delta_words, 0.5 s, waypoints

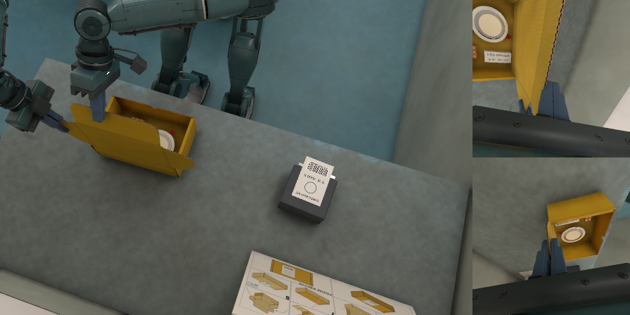R -419 907 390, 44 89 -14, 29 1 96, 2. L -291 784 363, -16 84 -52, -25 -55 -80, 0. Base. Camera 1080, 0 95 32, 100 0 0

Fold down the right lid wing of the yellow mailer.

R left 1 tipaway 1 close 2 L right 8 down 38 away 32 tipnear 1 open 5 B500500500
